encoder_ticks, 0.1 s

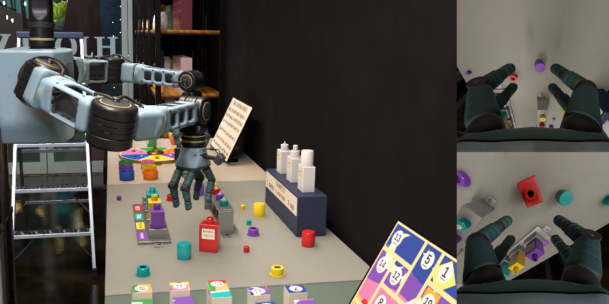R joints 67 59 -75 117 -102 91 11, 418 -215 121, -1 1 -100, -70 -72 0, 62, tips 19 -39 131, 19 39 131, -19 39 131, -19 -39 131. L joints 86 63 -90 101 -93 86 37, 477 303 150, 0 0 -100, 100 -1 0, 53, tips 19 34 131, 19 -35 131, -19 -35 131, -19 35 131. Torso joints 795. Base. Camera 238 -1669 523, 18 97 -19, 98 -18 2
2812,2714,1191,3377,885,3078,2170,62,19,-39,131,19,39,131,-19,39,131,-19,-39,131,3025,2769,1021,3202,994,3031,2473,53,19,34,131,19,-35,131,-19,-35,131,-19,35,131,795,0,0,2048

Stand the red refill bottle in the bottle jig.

2817,2713,1183,3283,882,3055,1883,63,19,-39,131,19,40,131,-19,40,131,-19,-41,131,3025,2769,1021,3202,994,3031,2473,54,19,35,131,19,-35,131,-19,-35,131,-19,35,131,795,0,0,2048
